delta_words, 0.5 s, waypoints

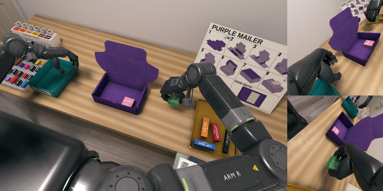R 139 645 421, 24 97 5, -90 21 39, 42, tips 16 18 124, 21 75 125, 4 74 125, -13 73 122, -27 72 109. L -318 610 557, 26 96 -10, -75 14 -64, 36, tips 15 -21 124, 21 -72 125, 4 -72 125, -12 -73 122, -28 -75 109. Base. Camera 754, 1 83 56, 100 -2 0

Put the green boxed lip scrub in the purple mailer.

R left 140 up 10 away 43 tipnear 1 ccw 3 tipright 2 close 15t499514497i500492499m500497499r500497500l500500500 L down 1 tipaway 0t500500500i500500500m500500500r500500500l500500500 B500500500
